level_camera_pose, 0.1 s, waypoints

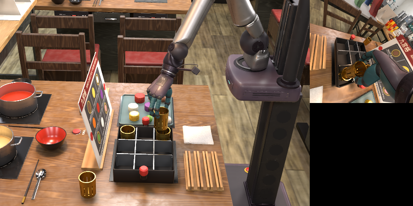R 49 884 1338, 0 100 1, -60 0 -80, 51, tips 15 14 124, 24 80 125, 7 80 125, -10 42 56, -22 41 51. Base. Camera 1060, 2 54 84, 100 -3 0
R512721584500600501440500420051t500500500i500500500m500500500r500500500l500500500 B500500500

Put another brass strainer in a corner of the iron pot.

R497721566499600500434500425037t501508499i500497501m500496499l501500501
